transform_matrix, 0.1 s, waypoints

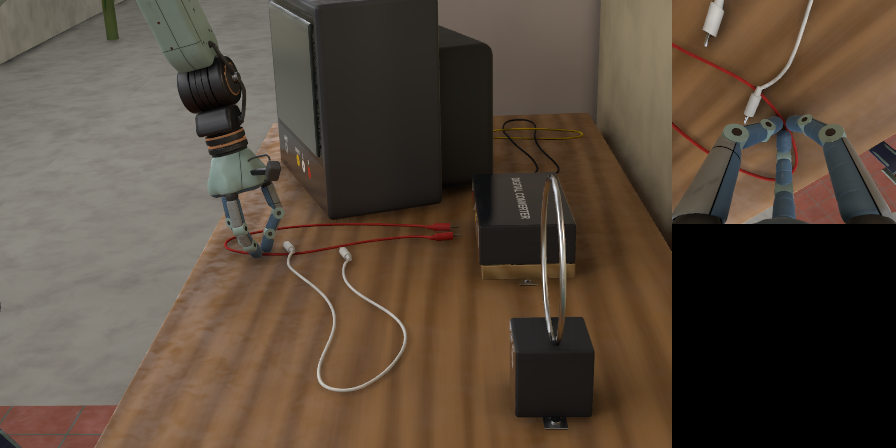R 385 240 16, 22 -10 -97, -92 -34 -17, 7, tips 0 -10 147, 10 6 147, -10 6 146. Base. Camera 649 -1134 569, -10 93 -35, 99 8 -6
matrix: 0.315 -0.924 0.217 0.385 -0.934 -0.342 -0.100 0.240 0.167 -0.171 -0.971 0.016; gripper: 0.007; thumb: 0.000 -0.010 0.147; index: 0.010 0.006 0.147; middle: -0.010 0.006 0.146
base: 0.000 0.000 0.000

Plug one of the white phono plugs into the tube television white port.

matrix: 0.315 -0.924 0.218 0.386 -0.934 -0.343 -0.103 0.239 0.169 -0.172 -0.970 0.015; gripper: 0.000; thumb: 0.000 -0.002 0.147; index: 0.003 0.002 0.147; middle: -0.006 0.004 0.147
